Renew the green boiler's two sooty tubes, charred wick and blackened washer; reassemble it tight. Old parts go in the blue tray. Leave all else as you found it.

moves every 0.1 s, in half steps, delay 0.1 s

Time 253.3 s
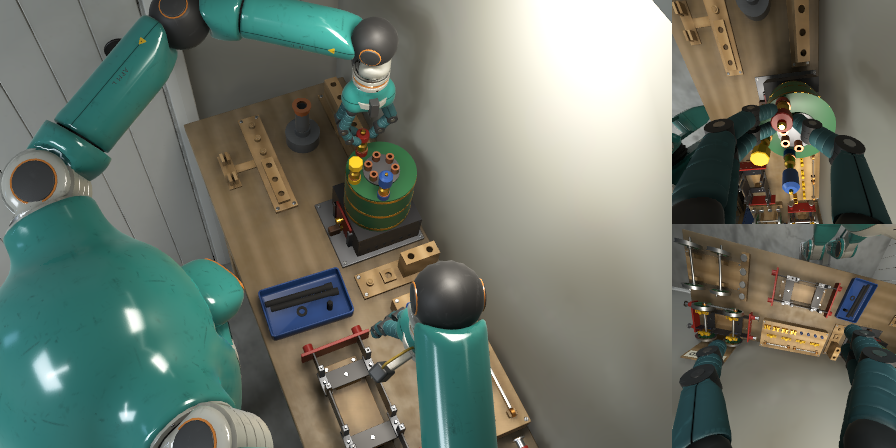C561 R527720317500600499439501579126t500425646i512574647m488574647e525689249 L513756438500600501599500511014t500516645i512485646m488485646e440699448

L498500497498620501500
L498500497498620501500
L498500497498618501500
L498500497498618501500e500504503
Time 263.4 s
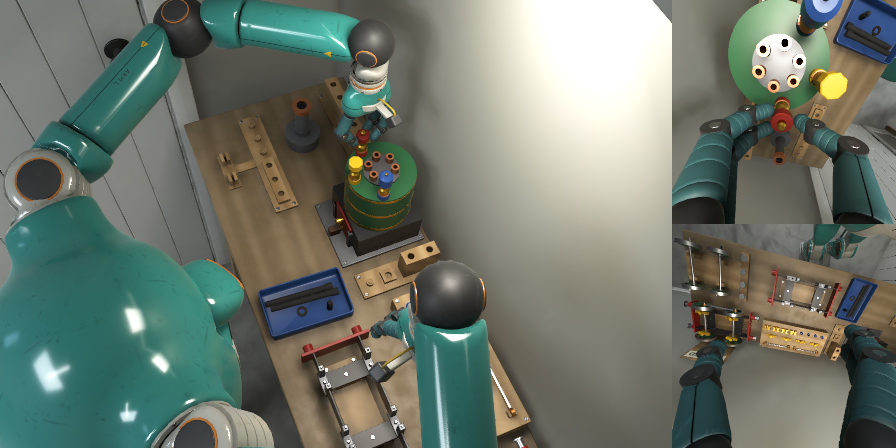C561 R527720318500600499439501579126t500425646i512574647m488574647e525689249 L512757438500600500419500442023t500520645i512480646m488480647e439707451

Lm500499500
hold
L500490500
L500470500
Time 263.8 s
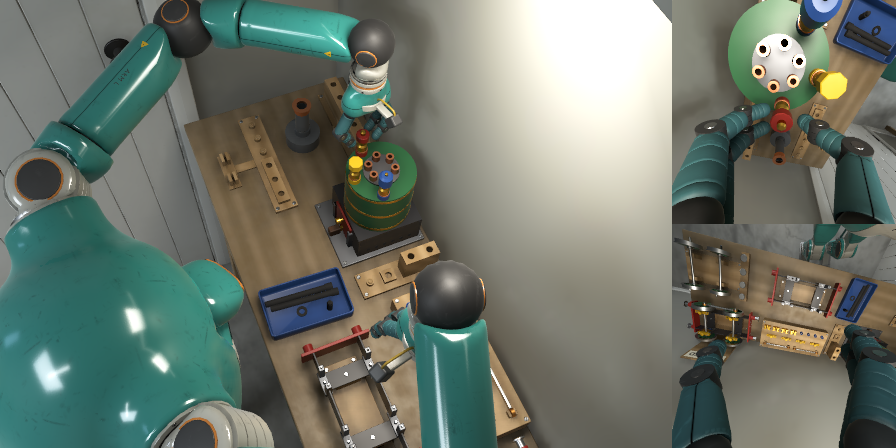C561 R527720318500600499439501579126t500425646i512574647m488574647e525689249 L512757438500600500419500442030t500524645i512477647m488477647e439707451

L500456500
L497456502500498500500
L493464508500496500500t500507500i500493500m500493500
L483478518498494501500t500516500i500485500m500485500
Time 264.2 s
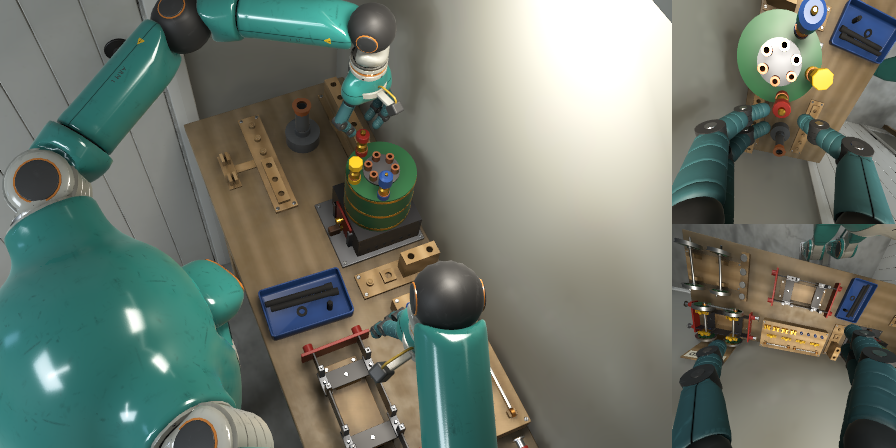C561 R527720317500600499439501579126t500425646i512574647m488574647e525689249 L512748438500600500419501441030t500524645i512477647m488477647e439703450

L470492530498488501500t500523500i500478500m500478500
L454502548500482500500t500524500i500476500m500476499
L443514564500478500500t500516500m500483499
L438534573500478500500
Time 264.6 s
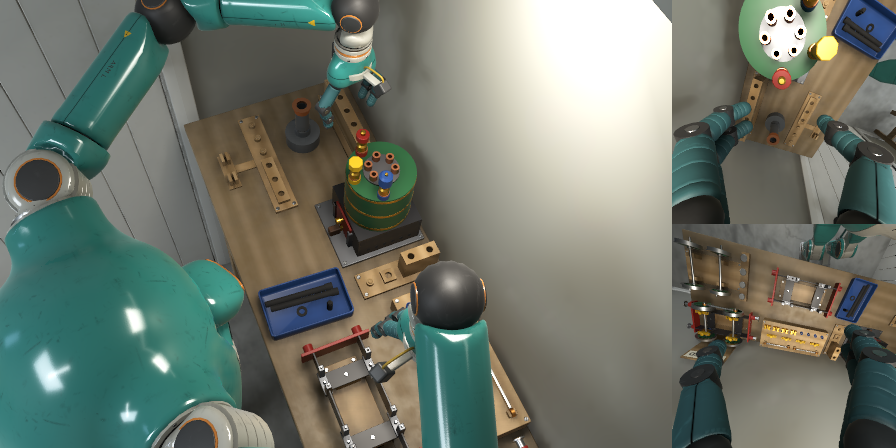C561 R527720317500600499439501579126t500425646i512574647m488574647e525689249 L506746444500600500424500435073t500546646i512456647m488456647e433702454

L440554576500480500500
L449572575498482501500
L457580569501484502500
L460584566501486502500e461530518
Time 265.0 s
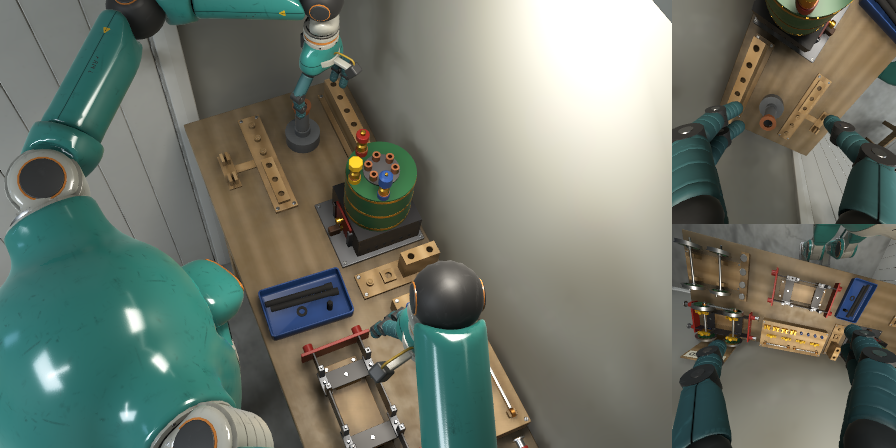C561 R526720318500600499439501579126t500425646i512574647m488574647e525689249 L492760463500600499437499423090t500554645i512447647m488447646e419707461

L464578561500488500500e467526513
L468570553500488500500
L475554542502490499500
L482544532500494500500
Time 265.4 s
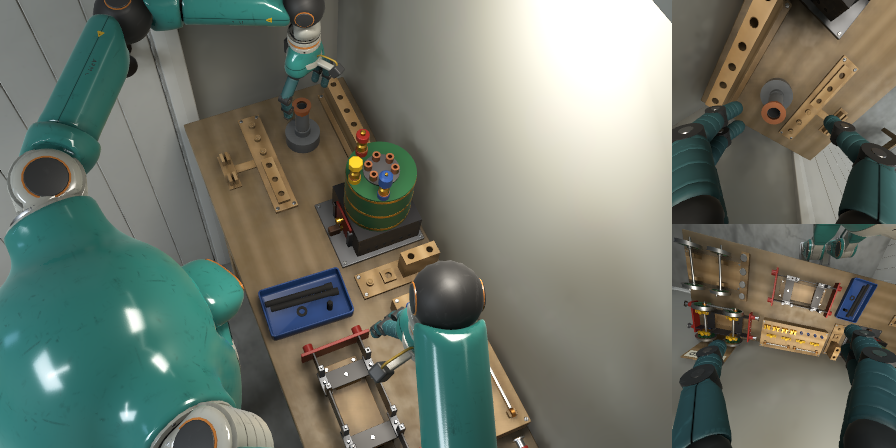C561 R526720317500600499439501579126t500425646i512574647m488574647e525689249 L485776475500600499444499417090t500554645i512447647m488447646e412714464

L489526521500496500500
L495512509
hold
hold
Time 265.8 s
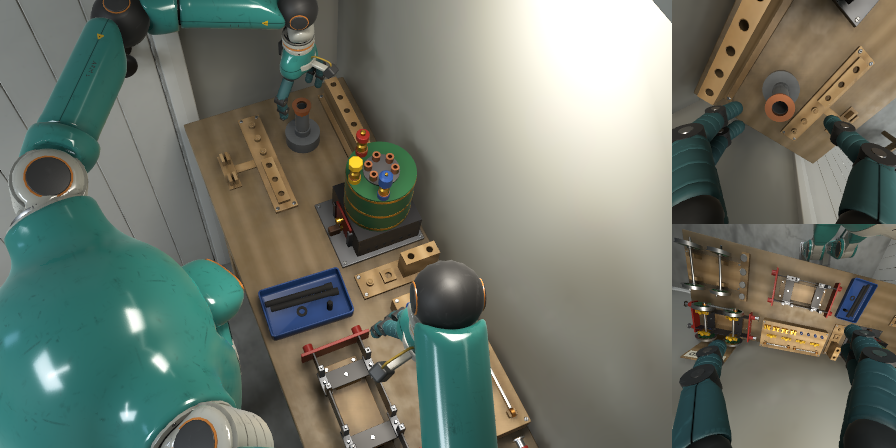C561 R527720317500600499439501579126t500425646i512574647m488574647e525689249 L483781479500600499446499416090t500554645i512447647m488447646e410717465

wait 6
L502500499
hold
hold
hold
L506506501
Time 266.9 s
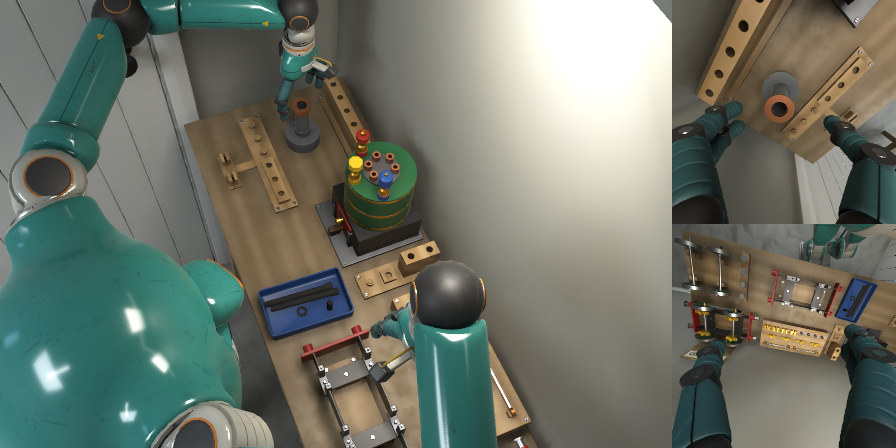C561 R527720317500600499439501579126t500425646i512574647m488574647e525689249 L483781479500600499446499416090t500554645i512447647m488447646e410717465

L508514501
L507518499
L503518500
L500528500
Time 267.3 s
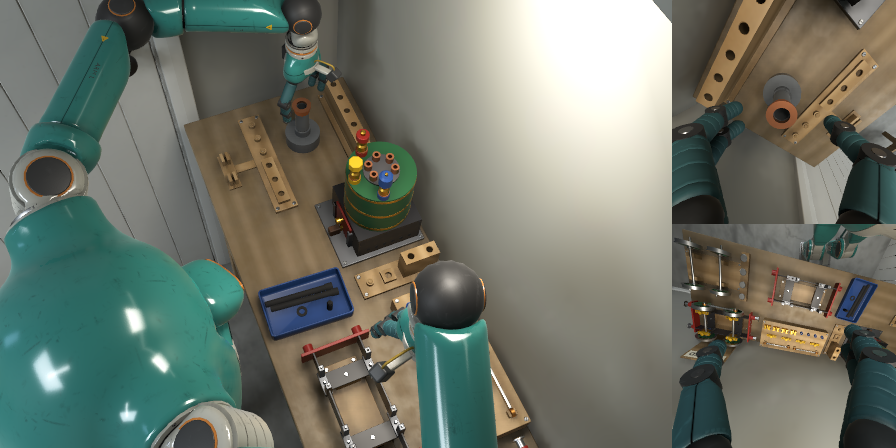C561 R527720318500600499439501579126t500425646i512574647m488574647e525689249 L484784479500600499446499416090t500554645i512447647m488447646e412718465

L500544500
L500562500
L498576501
L500580500
